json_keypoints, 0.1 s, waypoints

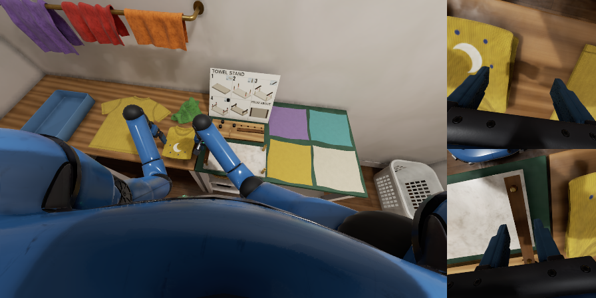R 425 142 114, 0 0 -100, 1 100 0, 38. L 439 435 106, 0 0 -100, 0 100 0, 94. Base. Head 8 64. Camera 91 9 824, 43 6 -90, 14 -99 0
{"right": {"points": [425.2, 141.8, 234.3, 424.9, 113.4, 114.2, 425.7, 171.3, 114.4]}, "left": {"points": [439.3, 435.3, 225.9, 439.2, 492.2, 105.9, 439.2, 378.2, 105.9]}, "base": [0.0, 0.0, 0.000], "head": [0.139, 1.118]}

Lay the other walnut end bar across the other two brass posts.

{"right": {"points": [425.6, 142.2, 237.6, 425.1, 113.6, 117.5, 425.9, 171.5, 117.7]}, "left": {"points": [439.4, 435.2, 225.9, 439.4, 492.2, 105.9, 439.4, 378.2, 105.9]}, "base": [0.0, 0.4, 0.001], "head": [0.143, 1.116]}
